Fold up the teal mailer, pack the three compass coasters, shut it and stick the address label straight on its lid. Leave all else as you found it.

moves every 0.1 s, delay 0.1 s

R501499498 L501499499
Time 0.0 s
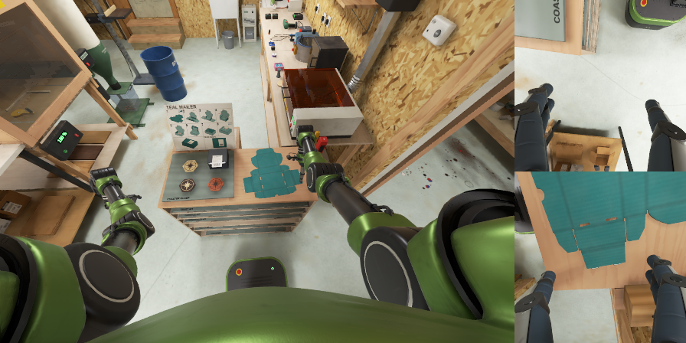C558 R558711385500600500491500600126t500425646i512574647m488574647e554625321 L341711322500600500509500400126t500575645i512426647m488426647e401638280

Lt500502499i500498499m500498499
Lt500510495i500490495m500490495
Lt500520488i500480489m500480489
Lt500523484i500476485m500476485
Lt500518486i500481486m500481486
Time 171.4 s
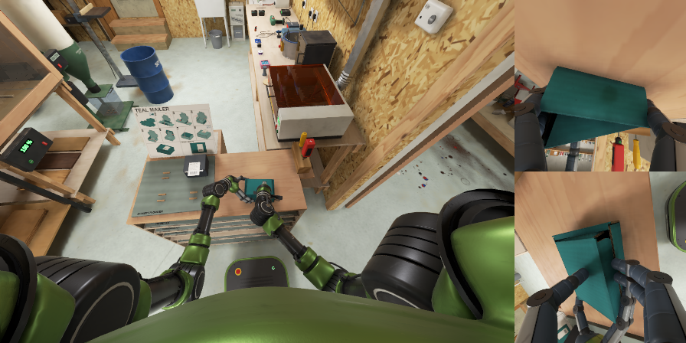C558 R505702343500591542486541410033t500475645i512524646m488526647e562656241 L486714354570571508483507598120t500567646i512432646m488430646e442657248

R500498496486500500500m500495499
R499496493479500500500
R497495491474500500500m500496498
R497497489477499500500t500503500m500500499
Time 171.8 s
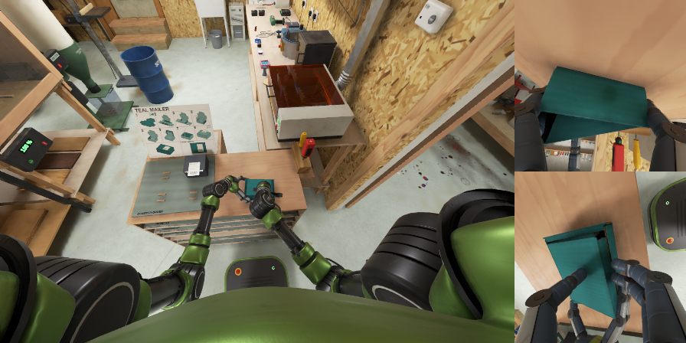C558 R505702341500596526486526405034t500472646i512524646m488522647e559657243 L486714354571570508483507598120t500567646i512432646m488430646e442657248

R498503487485499500500t500505499m500502500
R500507488t500507499
Rt500508499
Rt500509498
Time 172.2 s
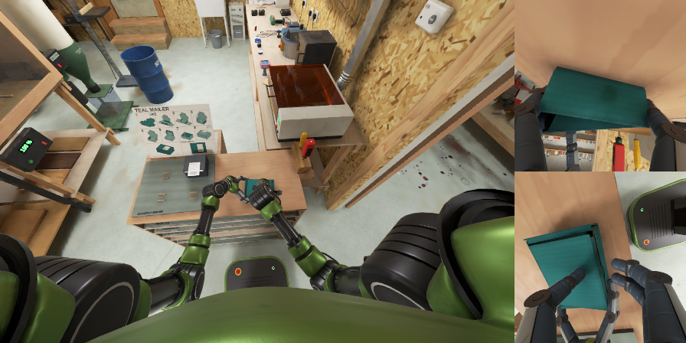C558 R504702338500599511487511401036t500470646i512524646m488523646e555657247 L486714353571570508483506598120t500568646i512432646m488430646e443657247

Rt500509498m500501500
hold
R500501499
Rt500503500 Lt500481504i500512504m500515504
Rt500502500 Lt500494502i500504502m500505502
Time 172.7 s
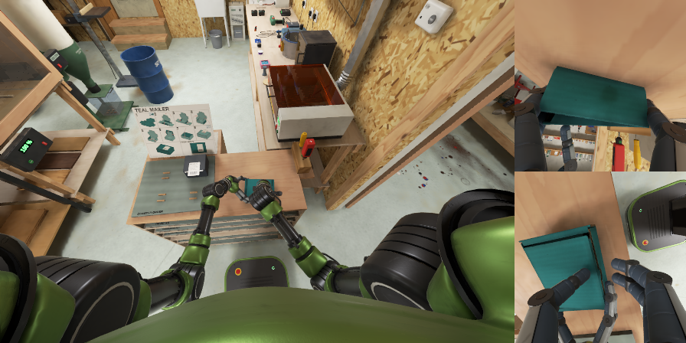C558 R504703337500599510487510401029t500477645i512524646m488524646e555657247 L486714354570571508483507598120t500567646i512432646m488430646e442657248

Rt500501500 Lt500501500i500499500m500499500
Rt500501500 Lt500502500i500499500m500498500
Rt500500501 Lt500502500i500499500m500497500
Lt500503501i500498501m500497500
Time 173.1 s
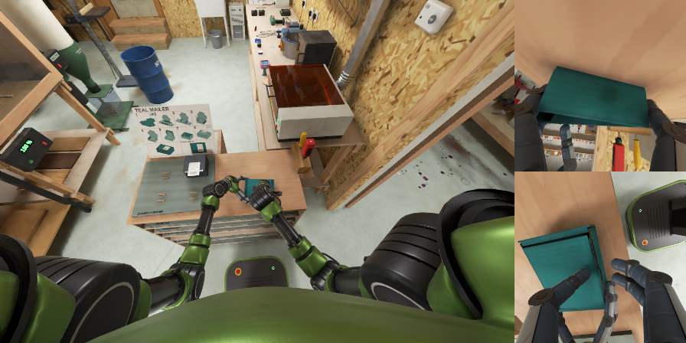C558 R504703337500600510487510401029t500478645i512524646m488524646e555657247 L486714354571570508483507598126t500571645i512428645m488426645e442657248

Rt500499500 Lt500506499i500495500m500495498
Lt500506499m500497499
Rt500498500 Lt500505499m500500501
Lt500501500i500501501m500502501
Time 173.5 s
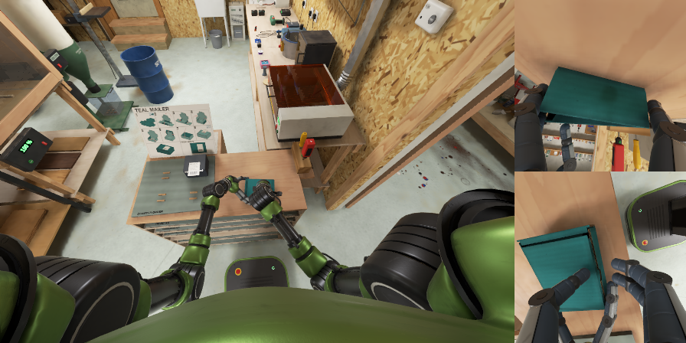C558 R504703337500600510487510401030t500477645i512524646m488524646e555657247 L486714354571570508483507598126t500578644i512422645m488422644e442657248

R500500499 Lt500499500i500502501
R500503498t500498500
R500507496 Lt500499500i500502501
R500510496 Li500502501
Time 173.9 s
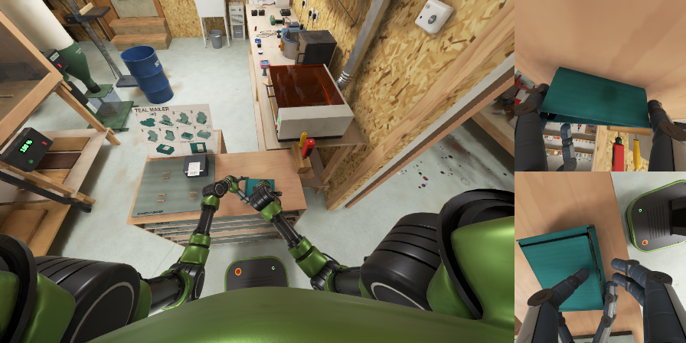C558 R504703337500600510487510401031t500476645i512524646m488524646e555657247 L486714354571570508483507598126t500577644i512423645m488424646e442657248

R500510497 Li500502501
R500506499
R500501499 Li500502501
R500490499t500500501
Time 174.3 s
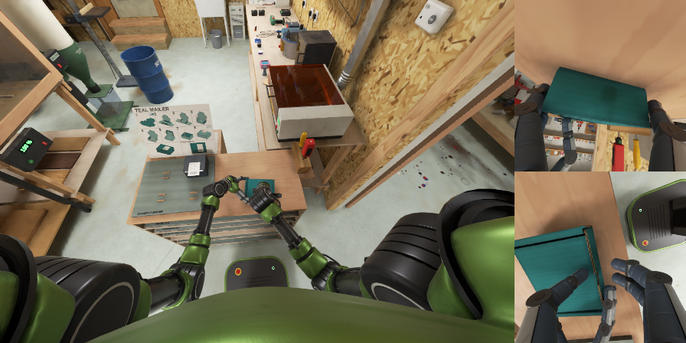C558 R504706336500599510487510401032t500475645i512524646m488524646e556657246 L486714354571570508483507598126t500577644i512423646m488424645e442657248

R500480499
R500479500 Li500502500
hold
hold
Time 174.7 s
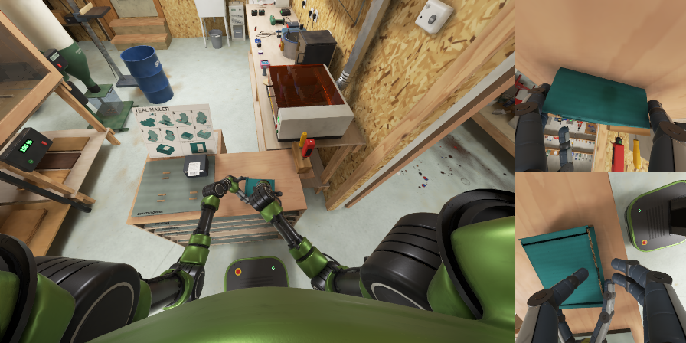C558 R504701336500600510487510401032t500474646i512524646m488524646e556657246 L486714354571570508483507598126t500577644i512425646m488424645e443657247

R500498499
Li500498500
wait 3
L500499499i500501500
R500499498
hold
hold
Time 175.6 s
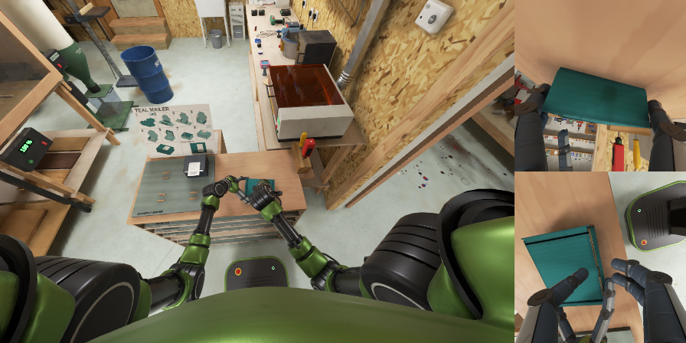C558 R504700336500600510487510401032t500474646i512524646m488524646e556657246 L486714354571570508483507598126t500577644i512424646m488424645e442657247

hold
R507494505498511503500t500497499i500504500m500504500 L496494498t500504498i500496498m500496498
R513489510496521506500 L490489497
R519484515494529508500t500493499i500508500m500508500 L481480497i500496498
R520483516494532508500t500496500i500504500m500504500 L474473496t500495502i500505502m500505502
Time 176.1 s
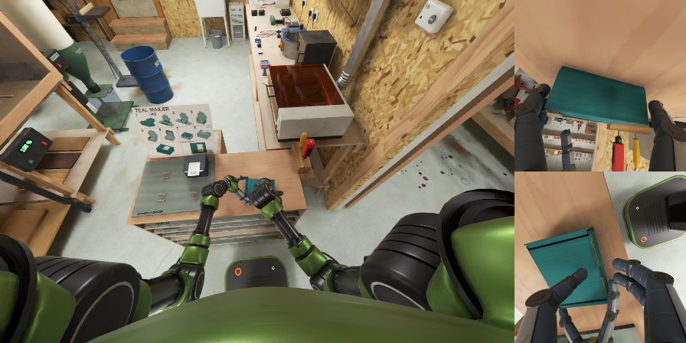C558 R506699337498600508477507403037t500473645i512526646m488526646e554657248 L485713353571570508483507598126t500580643i512422645m488422644e442657247

R520482516493533508500t500491500i500509500m500508500 L469464495498497500500t500487503i500513503m500512503
R520482516494533508500t500496500i500504500m500504500 L466457493495492499500
R521482515494533508500t500491500i500509500m500509500 L468452491490485497500t500489501i500511501m500511501
R521482515494532507500t500496500i500504500m500504500 L471451490486478495500t500488500i500511500m500512500
